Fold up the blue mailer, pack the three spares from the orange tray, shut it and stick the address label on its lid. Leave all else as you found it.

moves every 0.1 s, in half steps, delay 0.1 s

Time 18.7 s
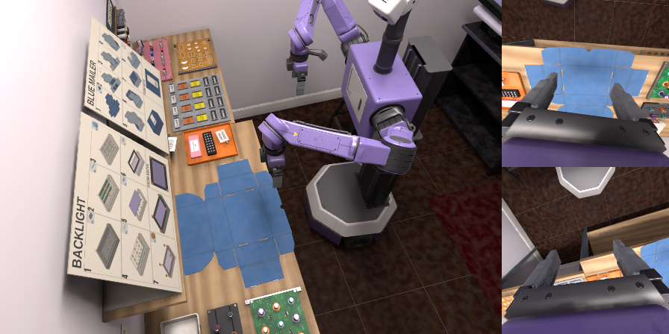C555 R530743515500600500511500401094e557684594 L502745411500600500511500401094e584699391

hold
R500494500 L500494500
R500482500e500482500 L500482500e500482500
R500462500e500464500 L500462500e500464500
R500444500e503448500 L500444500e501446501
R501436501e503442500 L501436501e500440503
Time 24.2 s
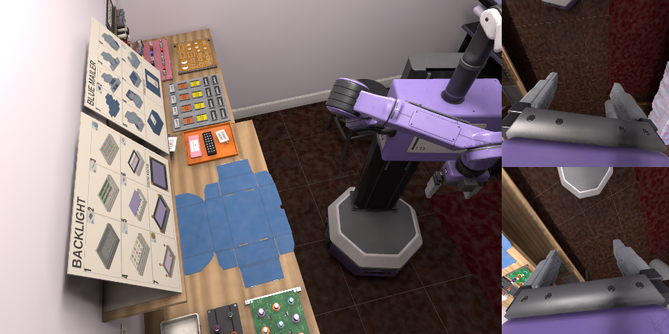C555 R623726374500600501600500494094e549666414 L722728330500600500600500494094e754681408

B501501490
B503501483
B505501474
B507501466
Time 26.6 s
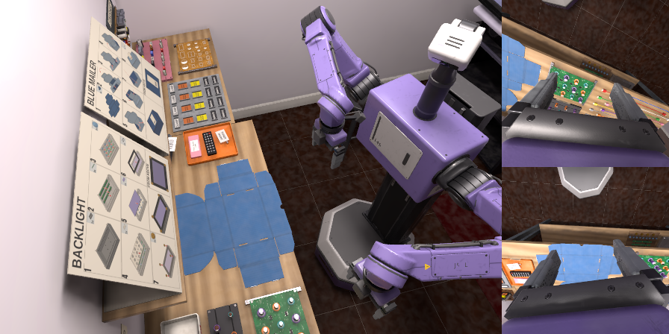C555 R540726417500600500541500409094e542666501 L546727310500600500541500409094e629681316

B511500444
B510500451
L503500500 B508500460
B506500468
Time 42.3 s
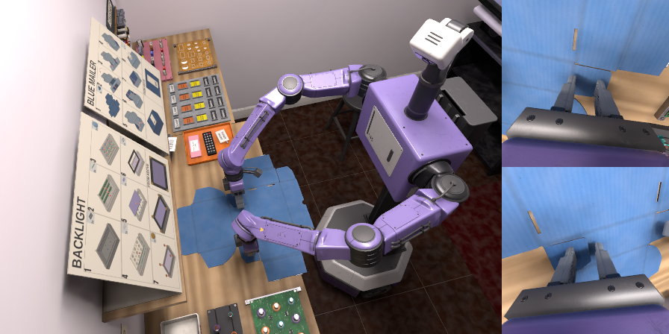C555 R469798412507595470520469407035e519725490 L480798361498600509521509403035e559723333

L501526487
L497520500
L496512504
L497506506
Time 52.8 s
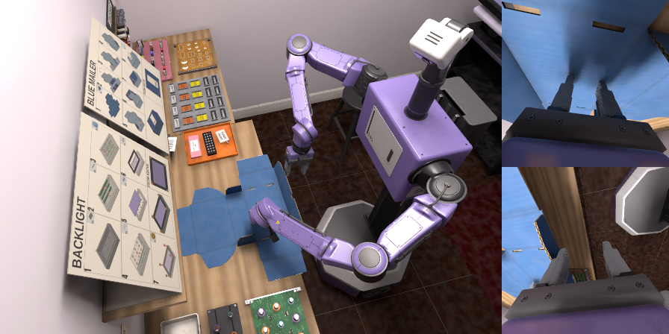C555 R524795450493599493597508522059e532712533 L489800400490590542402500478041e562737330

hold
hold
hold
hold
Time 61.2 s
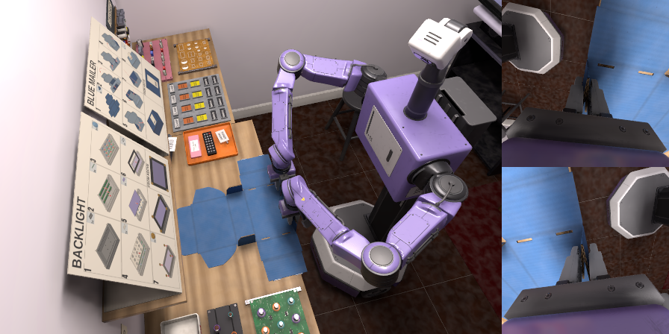C555 R509795429500600500598500522049e521711507 L517795391500600500402500478014e566724324

R479480516500498500540 L487480479500500500540
R482438510500500500536e504492510 L489436483500500500540e508470492
R484396496497500500500e513454513 L483392486500500500540e508450494
R479394453479500496500e508468503 L446388477503500500540e499456501
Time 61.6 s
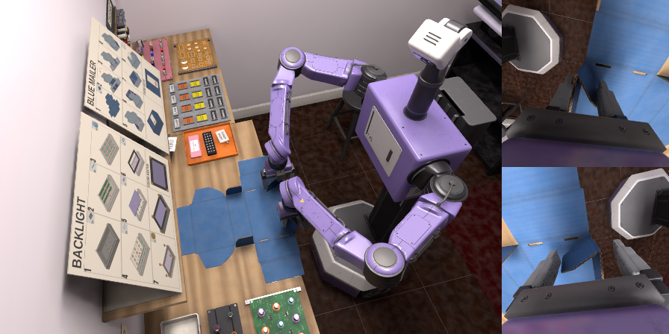C555 R505785430500600499597500523094e522709509 L515784388500600500403500478056e567720323

R466422409460500492500e497498489 L405418462507500501540e489478517
R458470370443500486500e486548475 L366460448510500501500e470506530
R452504347436500484487e480574460 L343492439513500501500e462520544
R469534339439500484500e480588443 L337518436513500501500e450534561
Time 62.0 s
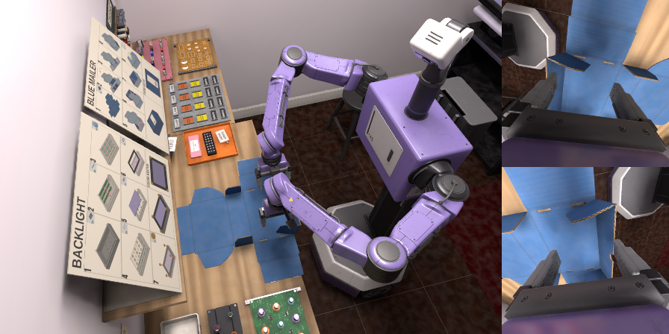C555 R500779413506596475597500523093e521712506 L497777381499600505402500478094e563718327

R490554343448500490482e483590432 L350538441511500503500e448542569
R507584366459502493500e492594432 L394582456507500504500e462558561
R511606398470502496500e500592441 L442618473e476564541
R508590438e503570460 L477608489e490554521
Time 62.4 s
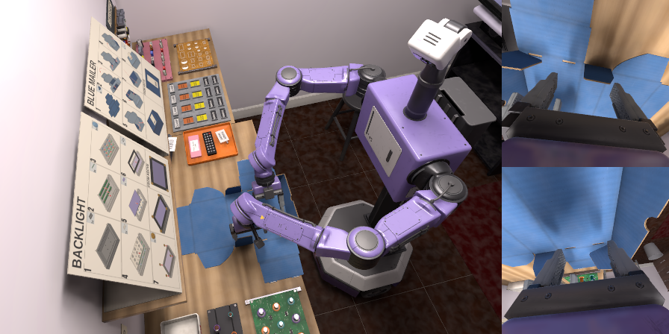C555 R499792389512586451597499523075e519726495 L477790373499599510402501478094e556726337

R506554469
R503522489496500501500 L500530500
hold
R503502500
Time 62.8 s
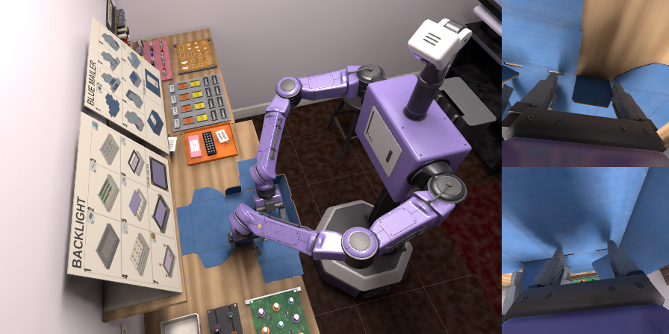C555 R499797387512585449597500523075e519731492 L477795373498599510402500478094e556730338

hold
hold
hold
R503498500
hold
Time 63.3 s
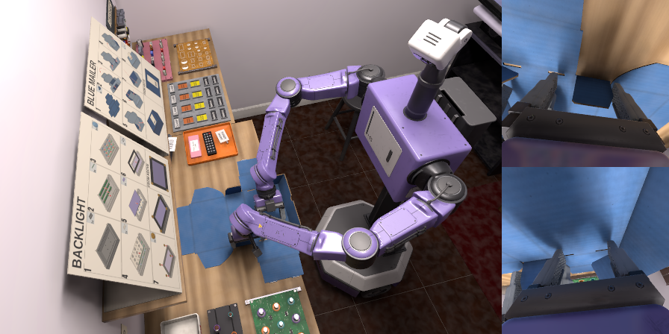C555 R499797387512585448597500523075e519731493 L477795372498600510402500478094e556730338

hold
hold
R493512496500502500500
R487524490500506500500 L500500500
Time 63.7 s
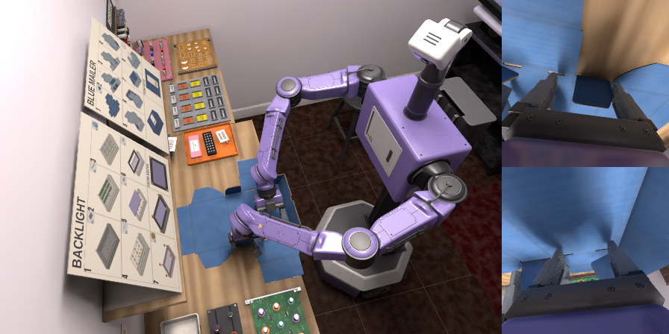C555 R499797386512585448597500522075e519731492 L477795372498600510402500478094e556730338

R487532490 L494506497500502500500
R490530493 L489512494500504500500
L493508496501504499500
R496522499 L500500497
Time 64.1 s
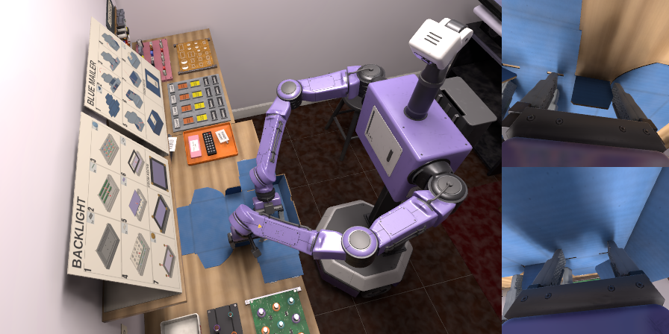C555 R498799385511584448598500520075e519733490 L476796372498600510402500479094e555731339

L504488499501502496500
L507476499501500493500
L510468501501500490500
L516464501503500489500
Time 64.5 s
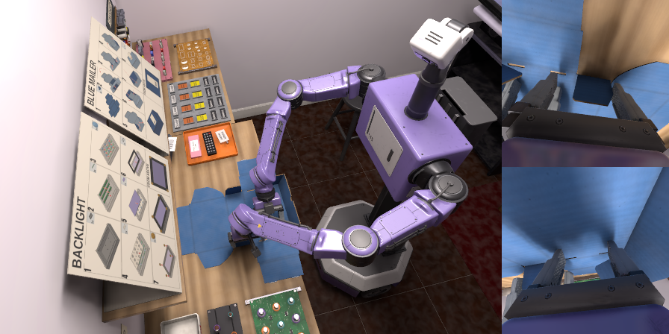C555 R498799385511584448598500520075e519733490 L477793372501599510402503480094e555729339

L523462503504500487500
L528460503504500484500
L537462506503500483500
L541466507503502483500e507488487
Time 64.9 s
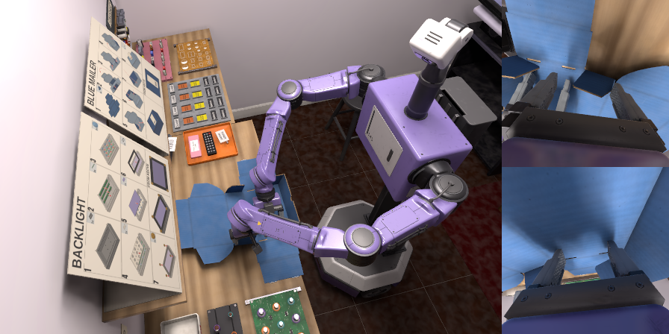C555 R498799385511584447598500520075e519733490 L482784373507599512403510480094e556725337

L534480506503502486500e504496490
L521492501e504498493
hold
L503506500
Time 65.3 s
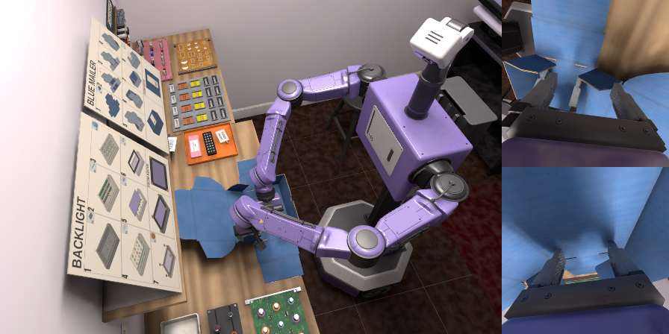C555 R498799385511584448598500520075e519733490 L485782374511599513403513480094e557724336

L501508501
hold
L513504504501500493500
L533496507503500489500
L554494511
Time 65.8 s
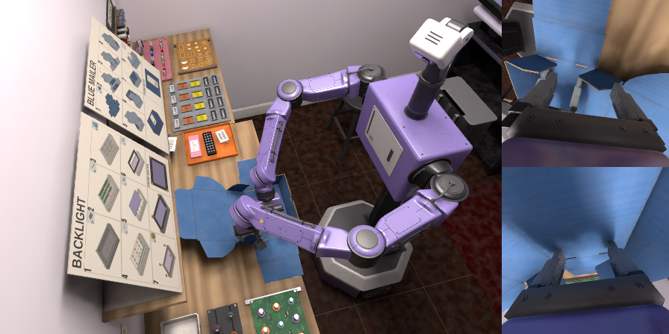C555 R498799385511584448598500520075e519733490 L486781374511598513403514480094e557723335

L566500513501500490500
L572512513e533502453
L572522513e533508456
L558532510500500500500e534514458
